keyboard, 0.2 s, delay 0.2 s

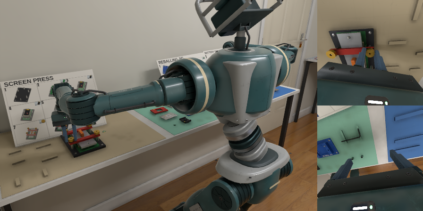R 398 424 1412, 0 100 -1, 82 1 57, 110. L -376 501 895, 1 100 0, -95 1 -32, 24. Base. Camera 564, -1 37 93, 100 2 0

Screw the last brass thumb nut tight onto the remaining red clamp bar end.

L> e25 x6
